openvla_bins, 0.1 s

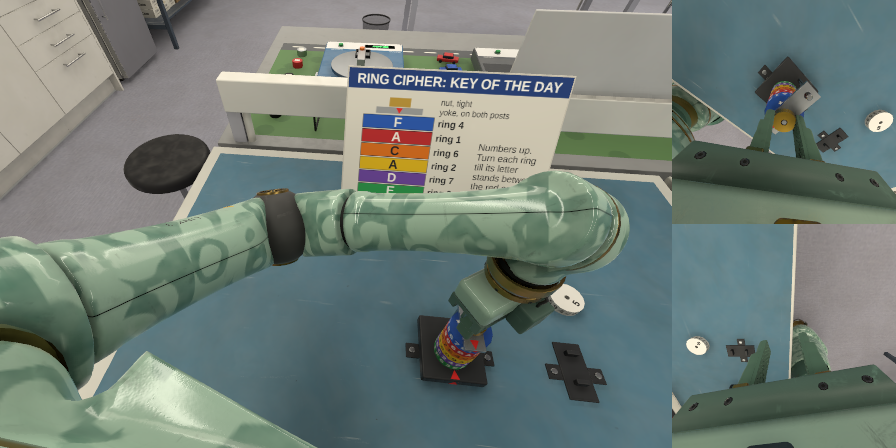R 500 237 285, 1 64 77, 13 76 -63, 41. L 190 133 433, 0 64 77, 90 -34 29, 27. Base. Head 25 51. Camera 559, 0 -63 -77

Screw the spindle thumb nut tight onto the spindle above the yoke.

128 128 128 128 128 128 95 129 128 128 128 129 129 97 128 128 128 128 128
